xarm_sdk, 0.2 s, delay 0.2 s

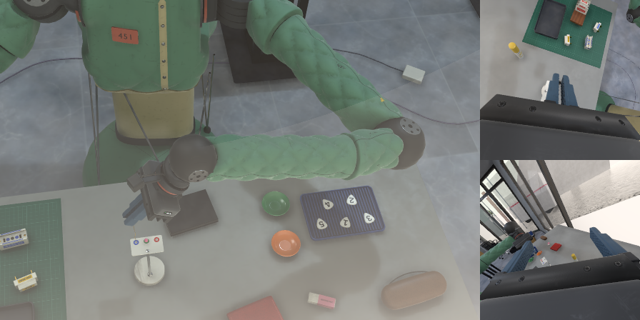R 816 -354 406, 39 92 -7, 89 -39 -23, 110. L 683 -15 245, 13 -59 -80, -97 -23 0, 6. Camera 1330 81 1411, -55 9 -83, 6 100 7
right.set_servo_cartesian([815.9, -354.4, 406.1, -107.3, -76.2, -6.0])
right.set_gripper_position(850)
left.set_servo_cartesian([682.5, -15.0, 244.6, 179.7, -37.2, -76.7])
left.set_gripper_position(50)

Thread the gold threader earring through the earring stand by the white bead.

right.set_servo_cartesian([816.0, -354.5, 406.1, -107.5, -76.3, -5.8])
left.set_servo_cartesian([682.2, -14.8, 225.2, 179.8, -37.2, -76.7])
left.set_gripper_position(46)
